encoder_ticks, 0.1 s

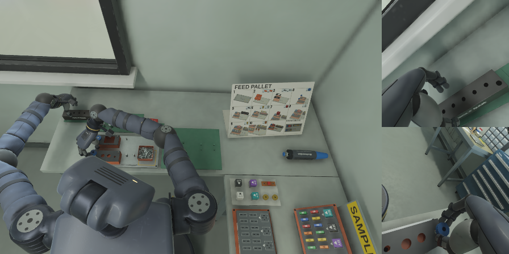R joints 76 -11 -83 54 109 -75 -68, 448 204 79, -3 -1 -100, -61 79 1, 19, tips 15 29 124, 23 63 125, 6 64 125, -10 43 56, -22 42 51. L joints 76 43 -81 59 73 -48 14, 722 346 66, 0 0 -100, -100 10 0, 57, tips 15 -11 124, 24 -83 125, 6 -83 125, -10 -40 66, -21 -39 60. Torso joints 680. Camera -82 -153 1062, 54 -10 -84, -11 -99 5
2914,1918,1101,2664,3285,1197,1280,19,15,29,124,23,63,125,6,64,125,-10,43,56,-22,42,51,2912,2538,1128,2724,2878,1500,2206,57,15,-11,124,24,-83,125,6,-83,125,-10,-40,66,-21,-39,60,680

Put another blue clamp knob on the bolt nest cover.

2908,1918,1099,2664,3280,1200,1277,4,19,58,113,21,47,119,6,52,120,-10,42,56,-21,42,51,2912,2538,1128,2724,2879,1500,2206,57,15,-11,124,23,-83,125,5,-83,125,-10,-41,66,-21,-39,59,680
